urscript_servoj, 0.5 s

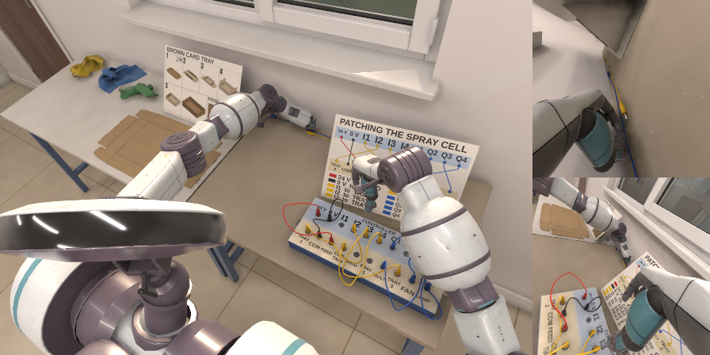R joints 75 43 -40 118 65 -83 12, 663 -109 229, -6 3 -100, 71 70 -3, 49, tips 21 11 154, 21 105 155, 9 55 93. L joints 96 25 -74 29 121 -48 -118, 1033 287 5, 55 4 -83, -8 100 0, 0, tips 24 -48 134, 28 -64 135, 8 -54 86. Torso joints 424. Base. Camera 85 -299 1084, 46 42 -78, 54 -83 -14
servoj([1.3148, 0.7496, -0.6909, 2.0618, 1.1382, -1.4422, 0.2086]) # right
rq_move(150) # right
set_thumb([0.021, 0.011, 0.154]) # right
set_index([0.021, 0.105, 0.155]) # right
set_middle([0.009, 0.055, 0.093]) # right
servoj([1.6750, 0.4342, -1.2879, 0.5014, 2.1128, -0.8385, -2.0579]) # left
rq_move(255) # left
set_thumb([0.024, -0.048, 0.134]) # left
set_index([0.028, -0.064, 0.135]) # left
set_middle([0.008, -0.054, 0.086]) # left
set_torso([0.424])
set_base([0.000, 0.000, 0.0000])

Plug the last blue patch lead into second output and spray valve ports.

servoj([1.3155, 0.7483, -0.6914, 2.0591, 1.1384, -1.4420, 0.2075]) # right
set_thumb([0.022, 0.010, 0.153]) # right
servoj([1.6716, 0.4188, -1.2809, 0.4692, 2.1148, -0.8439, -2.0786]) # left
set_thumb([0.025, -0.052, 0.132]) # left
set_index([0.029, -0.060, 0.133]) # left
set_middle([0.008, -0.054, 0.081]) # left
